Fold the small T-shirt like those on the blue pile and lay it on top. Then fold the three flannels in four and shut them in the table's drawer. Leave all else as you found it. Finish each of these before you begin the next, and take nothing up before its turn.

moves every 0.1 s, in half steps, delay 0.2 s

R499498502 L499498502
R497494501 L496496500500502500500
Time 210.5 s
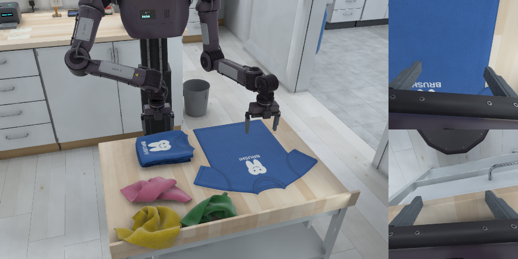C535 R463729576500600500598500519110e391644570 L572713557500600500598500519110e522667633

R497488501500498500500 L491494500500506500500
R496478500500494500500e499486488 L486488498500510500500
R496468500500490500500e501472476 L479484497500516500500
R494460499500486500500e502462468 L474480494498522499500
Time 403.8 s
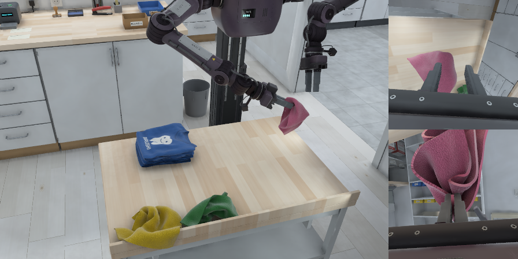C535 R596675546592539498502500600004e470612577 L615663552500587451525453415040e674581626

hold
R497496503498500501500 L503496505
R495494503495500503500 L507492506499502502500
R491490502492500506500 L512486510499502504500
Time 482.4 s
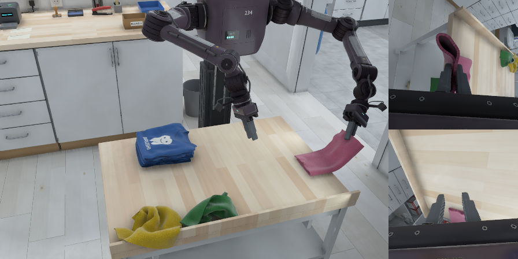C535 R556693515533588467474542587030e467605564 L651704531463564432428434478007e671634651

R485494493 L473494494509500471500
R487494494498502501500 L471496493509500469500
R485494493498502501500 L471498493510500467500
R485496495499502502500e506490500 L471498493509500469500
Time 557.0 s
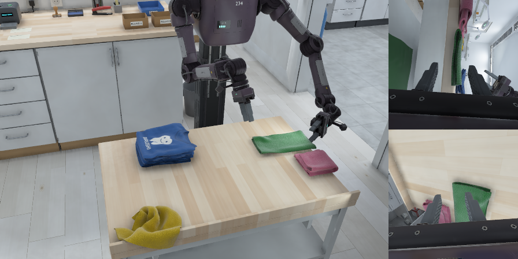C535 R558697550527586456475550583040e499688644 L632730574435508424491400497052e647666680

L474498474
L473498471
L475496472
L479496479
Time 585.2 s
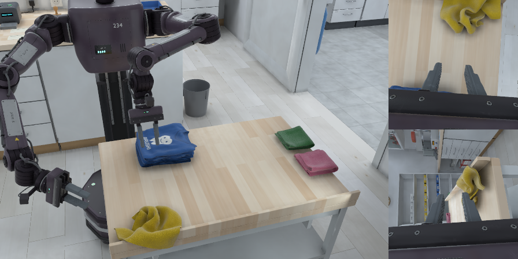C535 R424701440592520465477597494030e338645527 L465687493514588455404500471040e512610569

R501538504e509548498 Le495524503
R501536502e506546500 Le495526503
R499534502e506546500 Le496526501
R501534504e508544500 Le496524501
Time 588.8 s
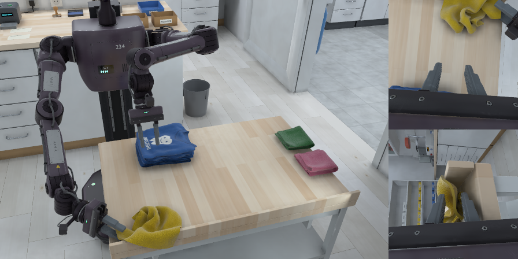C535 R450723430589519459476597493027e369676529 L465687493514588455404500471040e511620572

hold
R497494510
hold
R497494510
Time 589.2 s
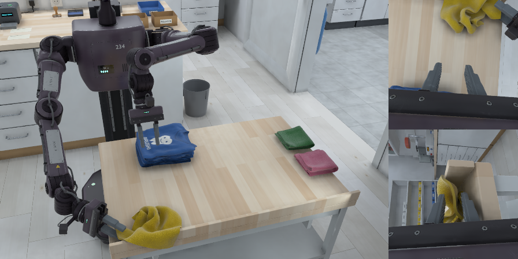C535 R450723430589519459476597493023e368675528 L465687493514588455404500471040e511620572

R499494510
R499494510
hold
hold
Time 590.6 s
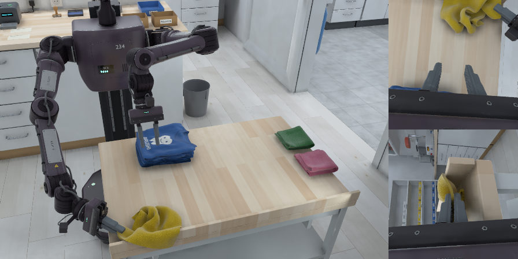C535 R450723431589519459476597493003e366674527 L465687493514588455404500471040e511620572

R496494507501500498500
R498494506
hold
hold
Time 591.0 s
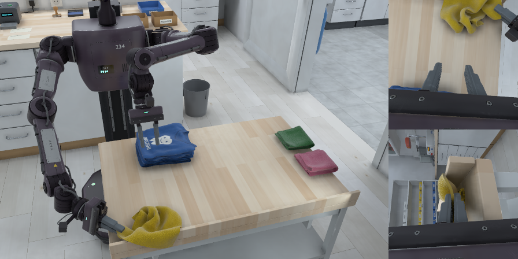C535 R449722432589518459477597494003e364674527 L465687493514588455404500471040e511620572

R496488505497500503500
R494482507498500506500
R489474509498498508500
R486470512497496510500
R482466511498496512500
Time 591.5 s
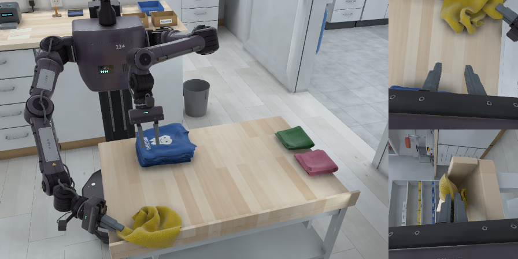C535 R449721432589520459475597493003e361671526 L466687493514588455404500471040e511620572

R482468511498496512500
R483472516498494512500
R483474522501494511500
R480472525501492511500
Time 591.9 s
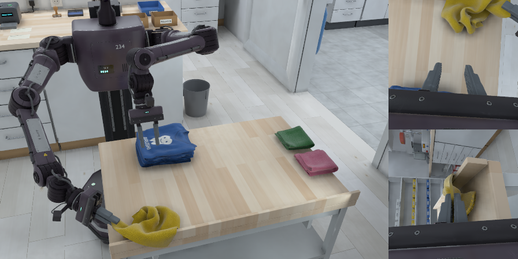C535 R445714434588527461467594490003e350658523 L465687493514588455404500471040e511620572

R476472530500490513500
R473472534500490513500
R472472538500492513500
R473472540502492513500
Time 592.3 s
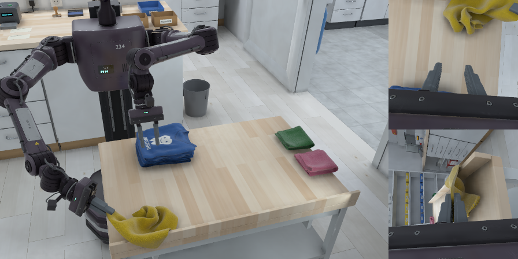C535 R441709438588533466461591489003e344650523 L465687493514588455404500471040e511620572

R473472542502490513500e465464512
R473474542500490513500e462476514
R473476540501492511500e467480513
R476478539501492511500e473478513
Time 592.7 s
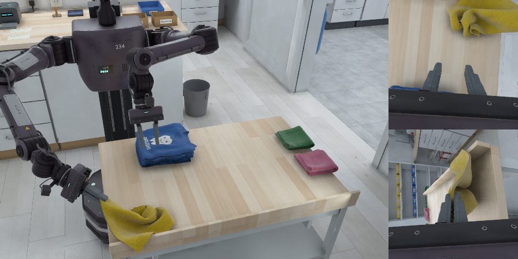C535 R434703447586543472453587487003e332639526 L465687493514588455404500471040e511620572

R479478535501492511500
R482484532502494509500
R486486527502494507500e485496508
R488490519500496506500
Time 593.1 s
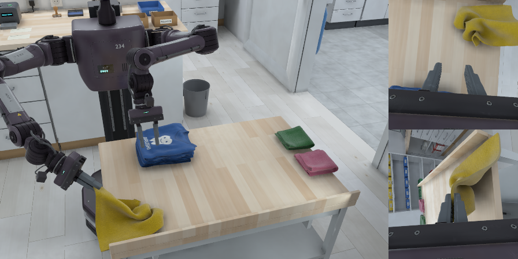C535 R429699454584548477448584485003e326635529 L465687493514588455404500471040e511620572

R492492512
hold
hold
hold
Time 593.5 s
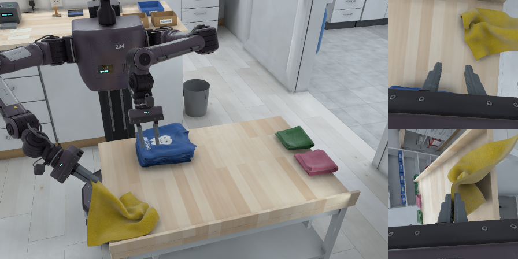C535 R426697458583552479445582484003e323633531 L465687493514588455404500471040e511620572

hold
hold
R504500501
hold
hold
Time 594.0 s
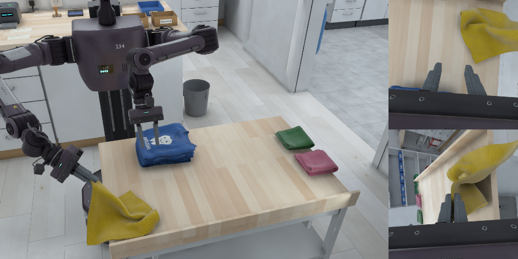C535 R426697458583552479445582484003e323633531 L465687493514588455404500471040e511620572

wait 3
L499498502500498500508
L499500502499496502500e494492498
L500502500499494504500e494488500
L500502500501492504500e492488500
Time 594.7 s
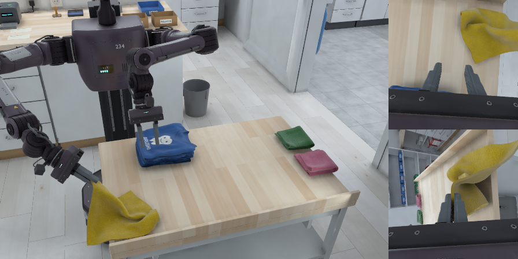C535 R427697458583552479445582484003e323633531 L465687493514588456405500470040e511619571

L498502499500490506500
L496502499500486506500e487494494
L496504499502484509500e483488493
L494504498501482511500e483484495
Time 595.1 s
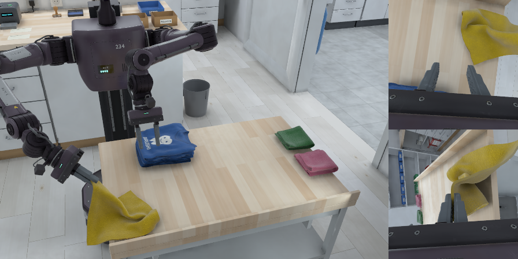C535 R427697458583552479445582484003e323634531 L465688493514589457407496464048e509617571

L494506498501478511500e481484494
L495508496501476511500e480488492
L495506494500476513500e483488495
L493508496500474515500e481490494
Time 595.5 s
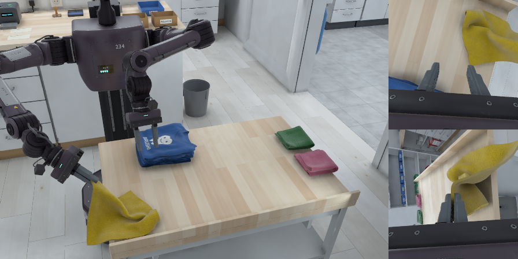C535 R427697458583552479445582484003e323634531 L463689492513590459413491452048e506614571

R501498502 L493510496500472515500e480492492
L493510496502472515500
L493510496502470515500
L492512493502470515500
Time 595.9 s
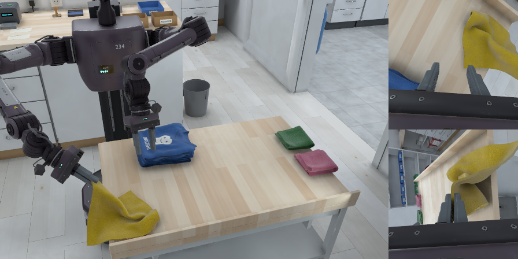C535 R427697458583552479445582484003e323634531 L462691490512592462426483435048e503611570

L490510493501470517500
L492512493501468517500
L492512493501468517500
L490512493501468517500
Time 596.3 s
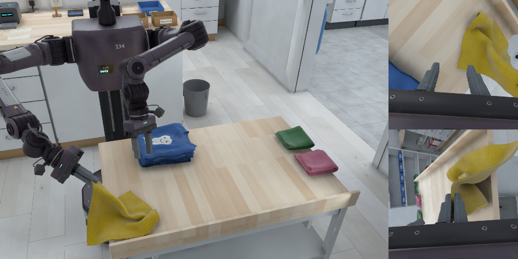C535 R427697458583552479445582484003e323634531 L460694488509594466445476420048e501615567

L490512493502468515500
L490512493502468515500
L490512493499468516500
L492514493499468516500
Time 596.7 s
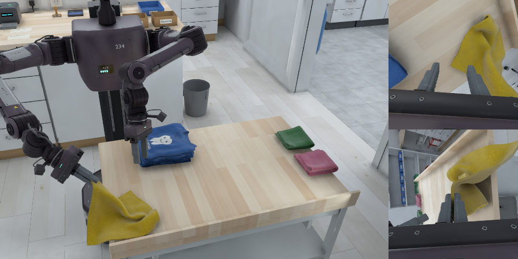C535 R427697458583552479445582484003e323634531 L457697486505595470473472408048e499620564

L492514493501468517500
L490514493502470515500
L490514493502472515500
L490512493500472515500
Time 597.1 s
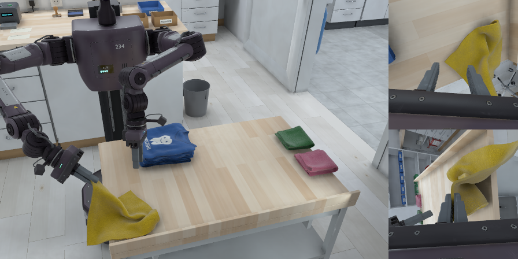C535 R427697458583552479445582484003e323634531 L455700484501596471496471404048e499624563

L493512496500474513500e493514494
L493512494500476513500e492512493
L492514493503474509500
L491518495508474509500
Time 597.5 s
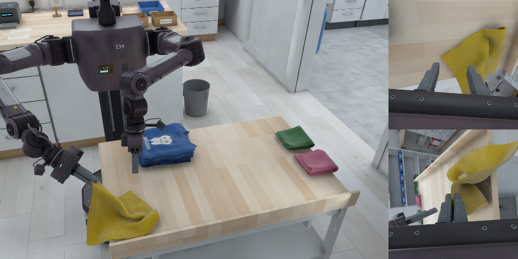C535 R427697458583552479445582484003e323634531 L452704481496596471522473406048e498628561

L491518495508472507500e463510483
L492518493508470507500e459504483
L492520493508472507500e457510483
L491522495510472507500
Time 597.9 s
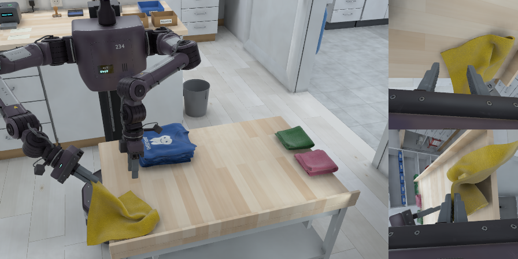C535 R427697458583552479445582484003e323634531 L451707480496597475540479411048e494630559

L491522495508472507500
L490522493507474506500
L493524496507478504500
L494522498507482504500
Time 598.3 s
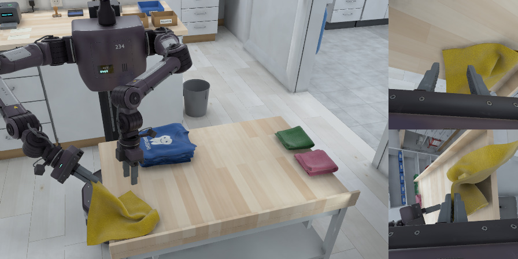C535 R427697458583552479445582484003e323634531 L448713477496598482562488422048e484634555

L494522500503486503500
L496522501501492502500
L498524501
L499526504500498500500
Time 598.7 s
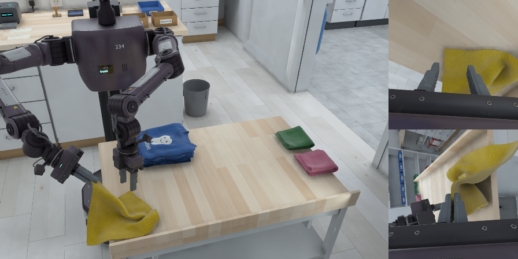C535 R427697458583552479445582484003e323634531 L446718476495599485571493430048e479637554

L501528504
L501526504
L501520504
L501512504
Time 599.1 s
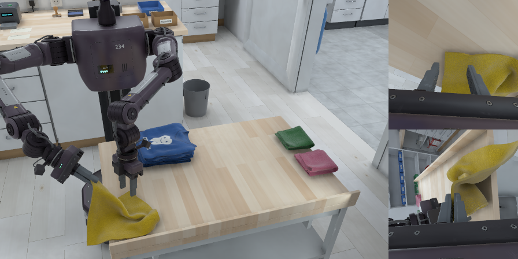C535 R427697458583552479445582484003e323634531 L446724476495599486572494431048e477642553

L501506504
hold
hold
hold
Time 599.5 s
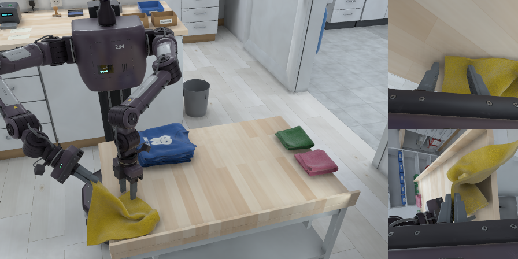C535 R427697458583552479445582484003e323634531 L446727475495599486572494431048e477643553

hold
hold
L502498507
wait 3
L501500504
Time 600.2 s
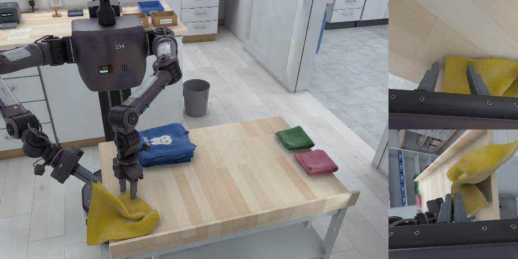C535 R427697458583552479445582484003e323634531 L446727476495599486572494431048e477643553

L501504504
L501508502
L501508502
L501506504
L501508504
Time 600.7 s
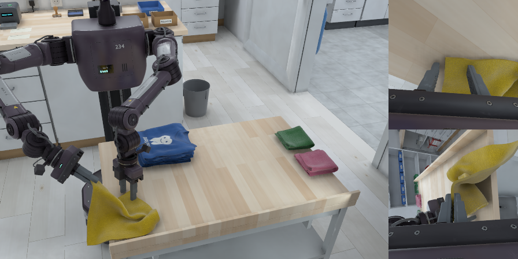C535 R427697458583552479445582484003e323634531 L446728476495599486572494431048e477643553

L501512502
hold
L501510502
hold
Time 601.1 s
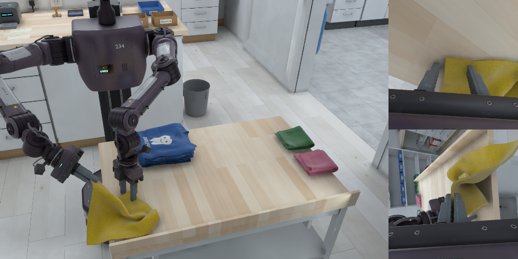C535 R427697458583552479445582484003e323634531 L446729475495599486572494431048e476644553

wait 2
L501510502498500499494
hold
L504508501498500499488
hold
